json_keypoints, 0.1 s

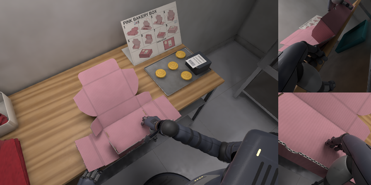R 419 -65 822, -8 8 -99, 100 1 -8, 96, tips 16 -8 123, 21 106 124, 4 109 124, -13 107 121, -28 104 102. L 377 271 779, 39 -45 -80, -37 72 -59, 49, tips 15 -15 125, 21 -79 126, 4 -78 125, -12 -79 122, -27 -81 109. Base. Camera 173 154 1728, 45 -29 -84, -54 -84 0
{"right": {"points": [428.5, -74.9, 941.6, 361.3, -66.1, 826.8, 477.0, -64.5, 817.9], "thumb": [15.5, -7.9, 123.3], "index": [20.9, 105.9, 124.1], "middle": [3.8, 109.0, 124.5], "ring": [-12.8, 106.9, 121.4], "little": [-28.1, 104.4, 102.2]}, "left": {"points": [329.8, 325.2, 875.2, 363.9, 295.9, 758.8, 389.5, 246.5, 798.9], "thumb": [15.0, -15.0, 124.8], "index": [21.2, -78.6, 125.6], "middle": [4.2, -78.5, 125.4], "ring": [-12.5, -79.3, 121.5], "little": [-27.3, -81.5, 109.2]}, "base": [0.0, 0.0, 0.000]}

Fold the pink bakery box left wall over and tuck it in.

{"right": {"points": [430.6, -76.1, 934.1, 360.2, -67.2, 821.3, 475.6, -65.5, 809.1], "thumb": [15.2, -7.7, 123.4], "index": [21.2, 105.8, 123.9], "middle": [3.8, 107.8, 125.9], "ring": [-12.8, 106.8, 121.4], "little": [-27.9, 104.5, 102.2]}, "left": {"points": [333.2, 314.3, 923.7, 365.1, 289.4, 805.6, 391.6, 238.3, 843.7], "thumb": [15.1, -15.2, 124.8], "index": [21.2, -78.3, 125.6], "middle": [4.1, -78.9, 125.4], "ring": [-12.5, -79.0, 121.6], "little": [-27.3, -81.2, 109.2]}}
